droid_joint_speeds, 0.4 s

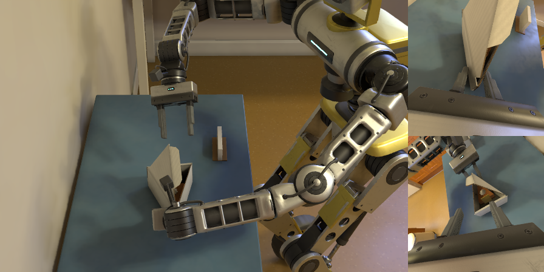R joints 77 43 -80 103 -84 48 -1, 483 -28 908, 21 71 -68, 84 -48 -24, 59. L joints 61 20 -49 39 -81 91 -97, 549 123 787, -20 -72 -66, -96 27 0, 34. Torso joints 330. Base. Camera 870 1052 1835, -30 -71 -63, -92 39 0

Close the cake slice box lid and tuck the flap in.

[0.33, -0.51, 0.00, -0.82, 0.48, 0.88, -0.17, 0.47, 0.00, 0.00, 0.00, 0.00, 0.00, 0.00, 0.00, 0.74, 0.000, 0.000, 0.000, 0.000]
